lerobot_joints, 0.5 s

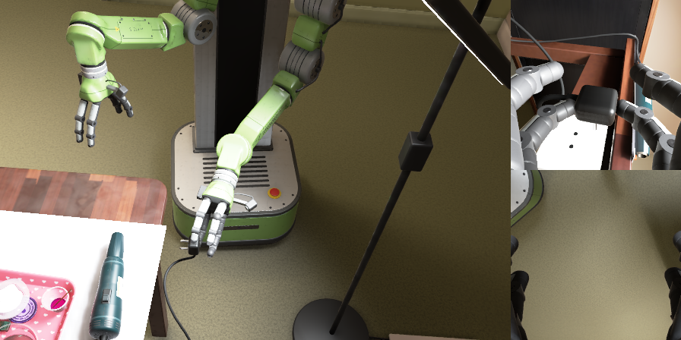R joints 55 -47 51 109 137 140 111, 256 -370 723, 19 4 -98, 81 -58 13, 126, tips 18 -74 147, 18 74 147, -18 74 147, -18 -74 147. L joints -40 14 -9 75 -80 -22 -83, 603 -137 692, 92 -35 -20, 20 -3 98, 56, tips 18 36 147, 18 -36 147, -18 -24 145, -18 25 146. Torso joints 575. Camera 1229 -159 1712, -63 12 -77, 10 99 7
{"right_j1.pos": 54.8, "right_j2.pos": -46.6, "right_j3.pos": 51.2, "right_j4.pos": 109.0, "right_j5.pos": 137.0, "right_j6.pos": 139.5, "right_j7.pos": 110.5, "right_grip.pos": 100, "right_thumb_x.pos": 18.4, "right_thumb_y.pos": -73.8, "right_thumb_z.pos": 146.7, "right_index_x.pos": 18.4, "right_index_y.pos": 73.6, "right_index_z.pos": 146.7, "right_middle_x.pos": -18.4, "right_middle_y.pos": 73.6, "right_middle_z.pos": 146.7, "right_ring_x.pos": -18.4, "right_ring_y.pos": -73.6, "right_ring_z.pos": 146.7, "left_j1.pos": -40.3, "left_j2.pos": 13.9, "left_j3.pos": -9.4, "left_j4.pos": 75.1, "left_j5.pos": -79.9, "left_j6.pos": -22.3, "left_j7.pos": -82.9, "left_grip.pos": 44, "left_thumb_x.pos": 18.4, "left_thumb_y.pos": 36.0, "left_thumb_z.pos": 146.6, "left_index_x.pos": 18.4, "left_index_y.pos": -35.5, "left_index_z.pos": 146.6, "left_middle_x.pos": -18.4, "left_middle_y.pos": -24.5, "left_middle_z.pos": 145.5, "left_ring_x.pos": -18.4, "left_ring_y.pos": 25.4, "left_ring_z.pos": 146.1, "t1.pos": 575.3}

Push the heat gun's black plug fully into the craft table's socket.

{"right_j1.pos": 54.8, "right_j2.pos": -47.0, "right_j3.pos": 52.1, "right_j4.pos": 108.9, "right_j5.pos": 136.6, "right_j6.pos": 140.0, "right_j7.pos": 110.2, "right_grip.pos": 100, "right_thumb_x.pos": 18.4, "right_thumb_y.pos": -73.8, "right_thumb_z.pos": 146.7, "right_index_x.pos": 18.4, "right_index_y.pos": 73.6, "right_index_z.pos": 146.7, "right_middle_x.pos": -18.4, "right_middle_y.pos": 73.6, "right_middle_z.pos": 146.7, "right_ring_x.pos": -18.4, "right_ring_y.pos": -73.6, "right_ring_z.pos": 146.7, "left_j1.pos": -40.3, "left_j2.pos": 13.5, "left_j3.pos": -9.2, "left_j4.pos": 75.8, "left_j5.pos": -78.7, "left_j6.pos": -22.4, "left_j7.pos": -84.2, "left_grip.pos": 44, "left_thumb_x.pos": 18.4, "left_thumb_y.pos": 36.2, "left_thumb_z.pos": 146.6, "left_index_x.pos": 18.4, "left_index_y.pos": -35.8, "left_index_z.pos": 146.6, "left_middle_x.pos": -18.4, "left_middle_y.pos": -6.8, "left_middle_z.pos": 139.8, "left_ring_x.pos": -18.4, "left_ring_y.pos": 7.5, "left_ring_z.pos": 140.6, "t1.pos": 543.1}
